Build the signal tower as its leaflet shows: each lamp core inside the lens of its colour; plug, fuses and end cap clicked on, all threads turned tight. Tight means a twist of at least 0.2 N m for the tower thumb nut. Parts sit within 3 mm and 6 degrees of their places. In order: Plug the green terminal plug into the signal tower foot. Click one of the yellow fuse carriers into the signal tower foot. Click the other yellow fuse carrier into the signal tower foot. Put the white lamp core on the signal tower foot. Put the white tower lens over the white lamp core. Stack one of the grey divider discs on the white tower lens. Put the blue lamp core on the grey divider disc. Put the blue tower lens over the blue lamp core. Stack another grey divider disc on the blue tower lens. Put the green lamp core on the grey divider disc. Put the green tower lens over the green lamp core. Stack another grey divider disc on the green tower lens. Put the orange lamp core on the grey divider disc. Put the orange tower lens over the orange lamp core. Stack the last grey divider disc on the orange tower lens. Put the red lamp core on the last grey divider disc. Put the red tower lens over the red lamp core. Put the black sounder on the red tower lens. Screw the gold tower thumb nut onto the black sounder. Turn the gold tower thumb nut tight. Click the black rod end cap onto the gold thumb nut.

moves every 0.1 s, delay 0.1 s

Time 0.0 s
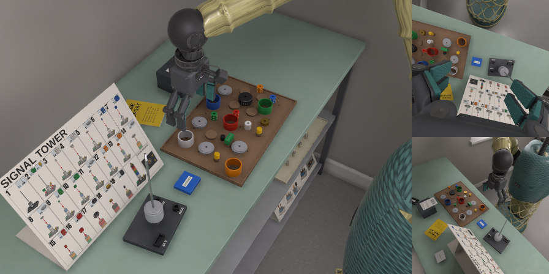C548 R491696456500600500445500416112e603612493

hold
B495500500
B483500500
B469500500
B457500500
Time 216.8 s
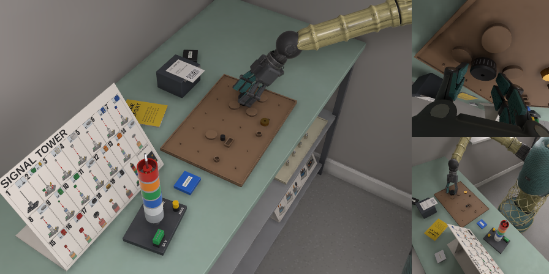C548 R532769551441580487521500402061e679682551

hold
hold
hold
hold
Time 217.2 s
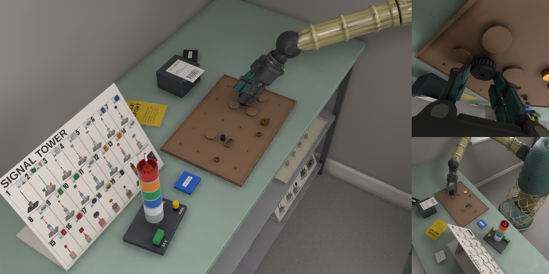C548 R532769551441580487521500402049e679682551

hold
R500491499
R500480499e505496499
R499469497e506491497
R497463494500501500500e504487495
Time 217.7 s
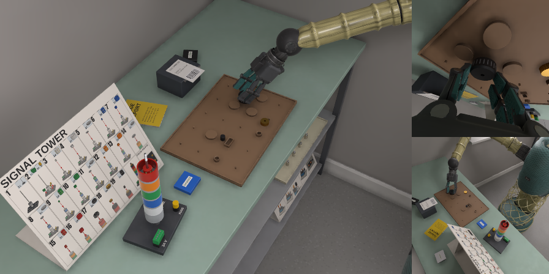C548 R532764551441580487521500402049e681680550

R492466485500503500500
R486471476500504500500
R481474467500506499500
R478474461500507499500
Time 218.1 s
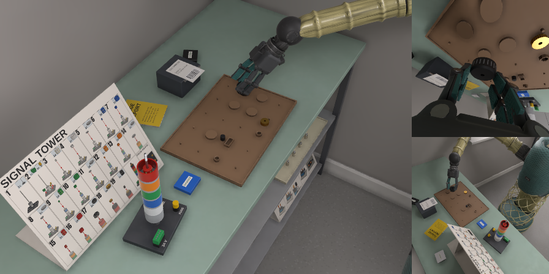C548 R528750543440580490516500401049e676669545

R477474458500507500500e473459477
R477473457500507500500e472460474
R477475458500507500500e471459469
R476475458500508500500e470460465
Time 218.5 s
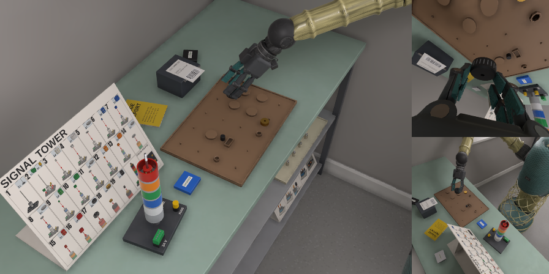C548 R518738525440580497505500400049e664651533

R477474458500508500500e471461463
R477474458500507500500e471462460
R477474458500507500500e471465458
R477474458500508500500e472468457
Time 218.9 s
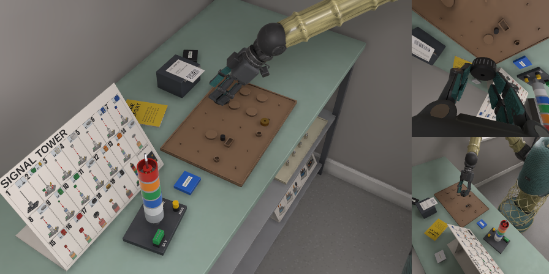C548 R507727508440580504493500400049e651634516

R477475458500508500500e474471457
R477475458500507500500e475474456
R477474459500507500500e476477456
R477474459500507500500e477481456
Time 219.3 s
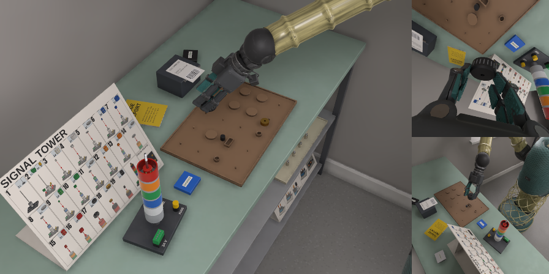C548 R497716490441580511482500402049e640623497

R477474459501508500500e478483456
R478475458500508500500
R477475458500507500500
R477475459500507500500
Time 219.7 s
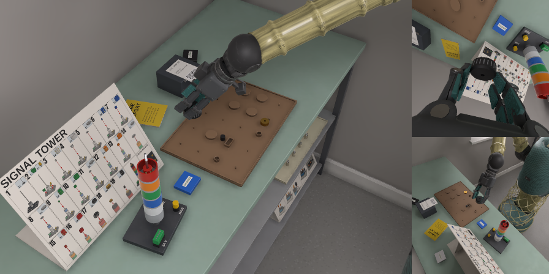C548 R487705472443580518470500405049e630616478

R477474459500507501500e479494459
R477474459500508501500e479497461
R477475460500508500500e478499461
R477475459500507500500e478500460
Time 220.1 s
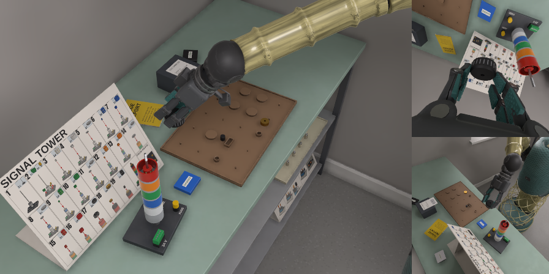C548 R477694454445580524459500409049e621615460

R478475460500507500500e479503461
R479477461500507501500e479505462
R481484466500506501500e480506466
R484493472501505500500e482507472
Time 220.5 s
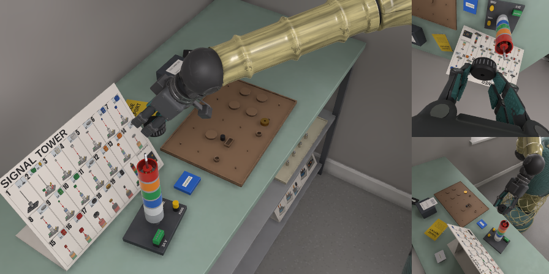C548 R467683436448580530450500414049e612617444

R490506483500503500500
R496514493
R499511499500500501500
hold
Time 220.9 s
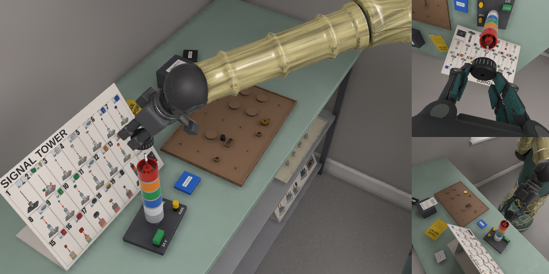C548 R463686430449580532446500416049e608619439

hold
hold
hold
hold
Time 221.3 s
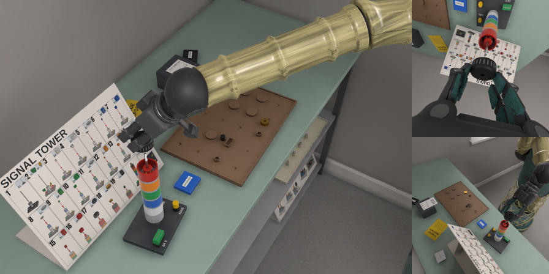C548 R463686430449580532446500416049e608619439

R501500500
hold
hold
hold
hold
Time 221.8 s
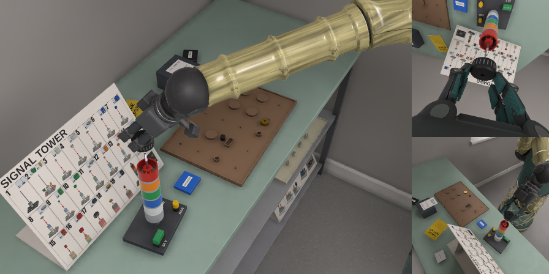C548 R463686430449580532446500416049e608618439

R501507500
R502514499501500500500
R501516499501500501500
R501513499
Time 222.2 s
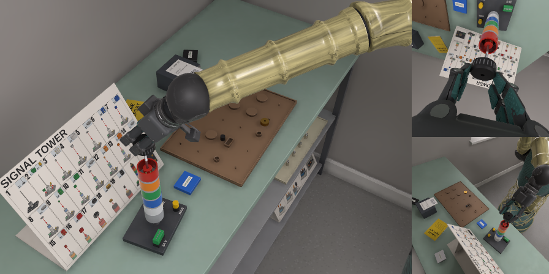C548 R464691430448579533446500416049e608619438

R501511499
R501509500
R500505500
hold
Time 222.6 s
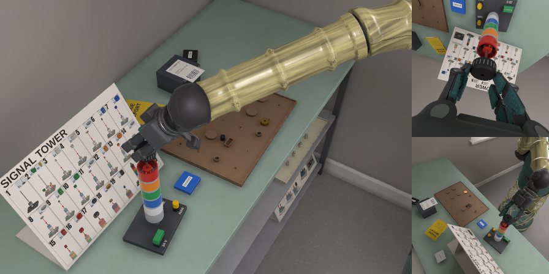C548 R464695430448579533446500416049e607619437

hold
R500508500
R500516500e495504500
R500521500e494504500
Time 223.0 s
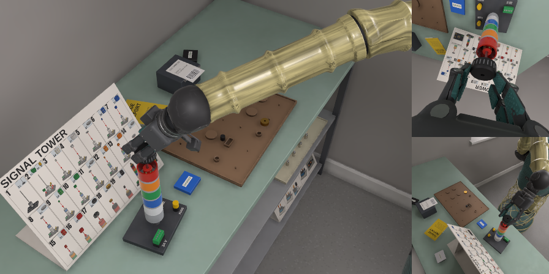C548 R464699430448579533446500416049e606620437

R500521500e495504498
R501516499e496503497
R501510499
R500504500
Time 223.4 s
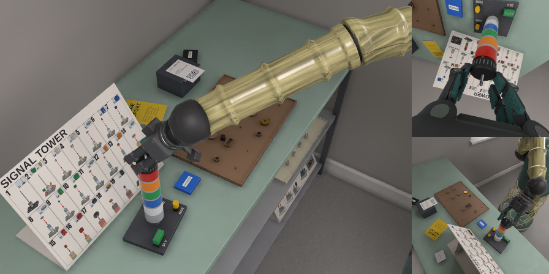C548 R464706430448579533446500416049e605621436

hold
hold
hold
R501500500500500500512
hold
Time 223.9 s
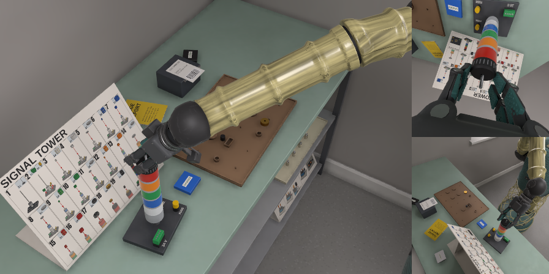C548 R464706430448579533446500416049e605621436

R500499500
hold
hold
hold
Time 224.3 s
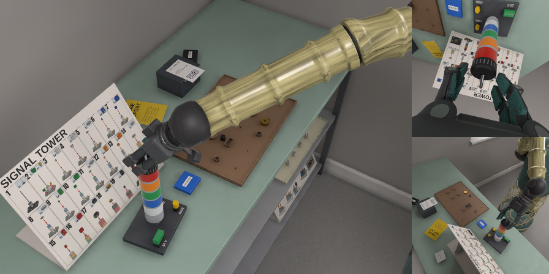C548 R464706430448579533446500416061e605621436

R508496495
R516491489
R523485485e518486498
R527485484e519487510
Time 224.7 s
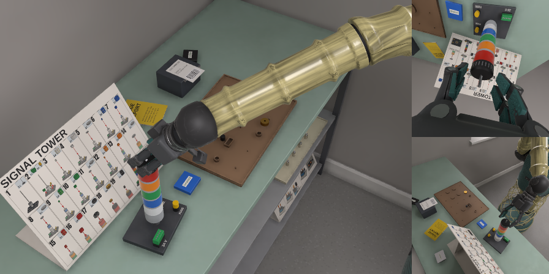C548 R470703426448579533446500416061e610617435

R524488494500500499500e517490515
R521493506499501497497
R520500518498501496497
R522506529497502495500
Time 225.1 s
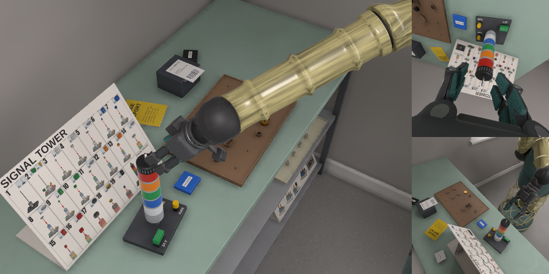C548 R480700428451581533445501416058e617613441

R525514537496502494500e513498536
R527520540496502494497e512501540
R527524540496502494500
R528523538496502493500
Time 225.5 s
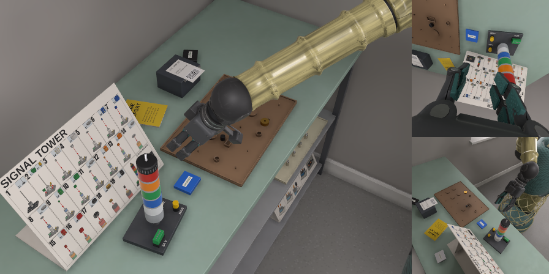C548 R491708445458586529443500418055e623612456

R528523538495502493500e512504537
R528524540495502493497e512507539
R527524540496502494500e512508537
R527523538496502494500e513509536
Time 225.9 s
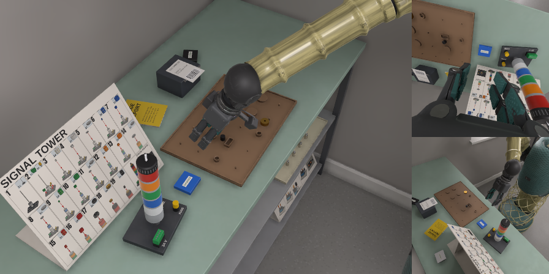C548 R504718462467592524441500419052e629615473

R528523538496502494500e513510535
R527524539496502493496e513511535
R527524540496503493500e513512535
R527523539496503494500e514513534
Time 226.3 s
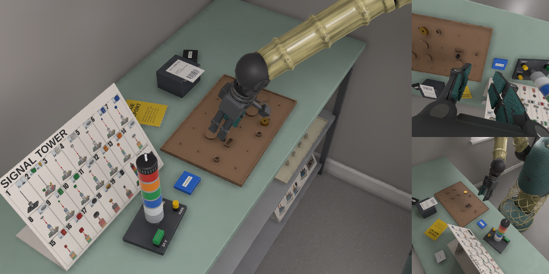C548 R516729479477596518438500421048e635620488

R528523538495502494500
R528523538495502494496
R527523539496502494500e515516531
R527524539496502494500e515518532
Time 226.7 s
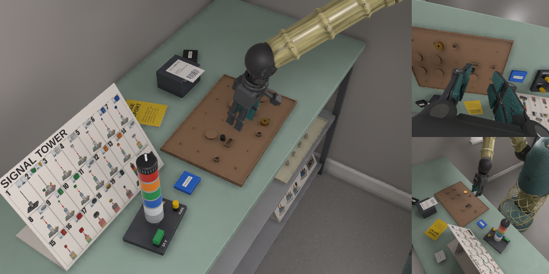C548 R528739496485598512436500423044e642626503

R527524539495502494500e516519530
R528523539495502494496e516519528
R528523538496502494500e516520527
R526523537496502495500e515520526
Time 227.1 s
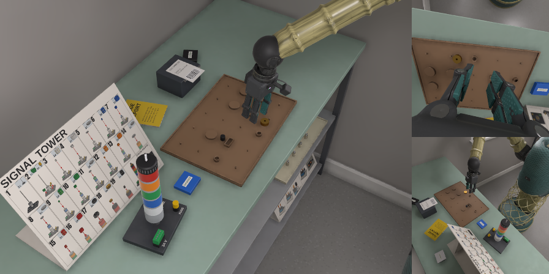C548 R540750513494600505434500425040e649635516

R522524532496502495500e511518522
R518524525497501496500e505516517
R511522515499501497500e500512511
R505519506
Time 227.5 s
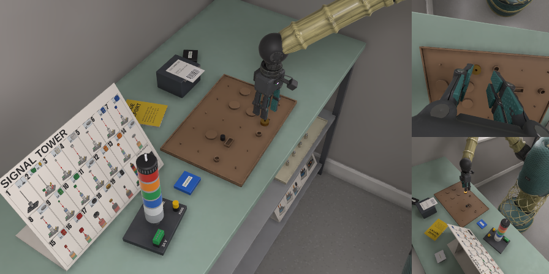C548 R548760524500600500432500427040e652642524

R501511501
R500503500500500500500
hold
hold
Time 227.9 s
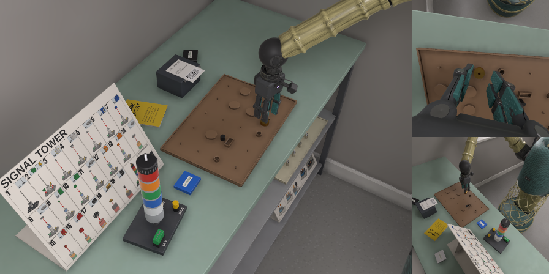C548 R549763525500600500432500427040e652643525

hold
hold
R500500498
R499500498
hold
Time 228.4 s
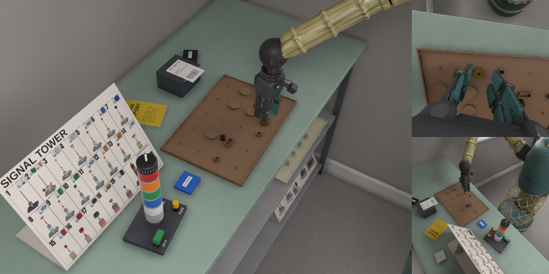C548 R549763524500600500432500427040e651643524

hold
hold
R500506502
R500514503
R500519503
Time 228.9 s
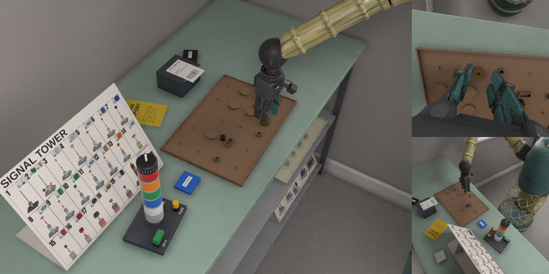C548 R549765525500600500432500427040e650644525

R500519502
R500515501
R500511500e497506503
Re499505503
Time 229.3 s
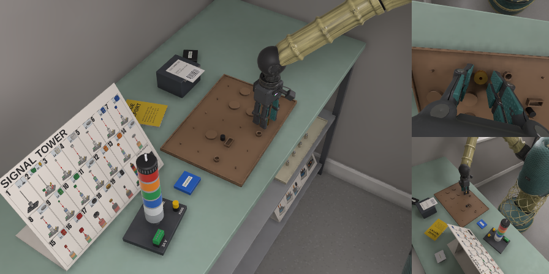C548 R549772526500600500432500427041e647647526

R499505500
hold
hold
hold
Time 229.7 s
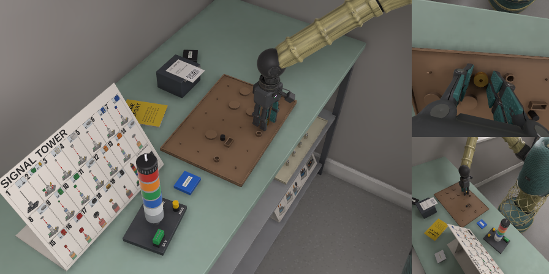C548 R549773526500600500432500427040e647647526

R500500500500500500475
hold
hold
hold
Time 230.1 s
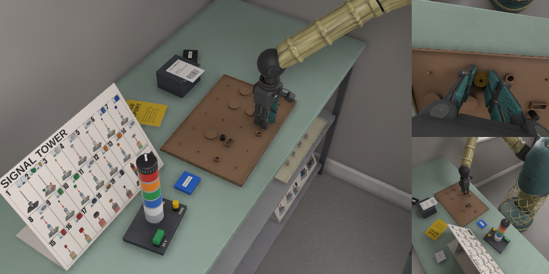C548 R549773526501600500432500427025e647647526

hold
hold
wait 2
R500491499
R500480499
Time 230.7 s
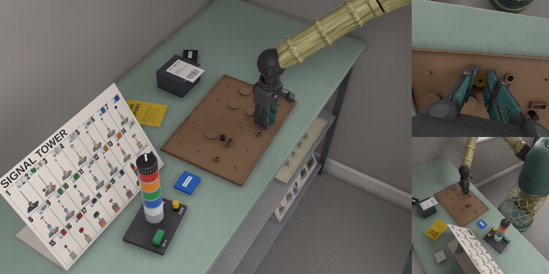C548 R549772526500600500432500427025e648647526

R499468498500499500500
R496463495500497500500e512489495
R489465487500493500500e504492494
R482471480500489500500e494493492
